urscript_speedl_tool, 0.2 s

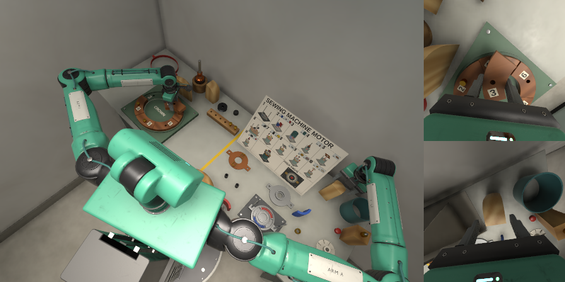R 604 872 264, 0 100 0, 54 0 -84, 69. L -165 916 709, 1 100 0, -29 0 -96, 49. Base. Camera 1015, 4 88 47, 100 -4 0

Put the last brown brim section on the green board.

speedl(in_tool([-0.001, -0.001, -0.001, 0.00, 0.00, 0.00]), a=5) # right
rq_move(95) # right
speedl(in_tool([-0.257, -0.128, 0.001, 0.01, 0.00, -0.89]), a=5) # left
rq_move(165) # left
set_base([0.000, 0.000, 0.00])
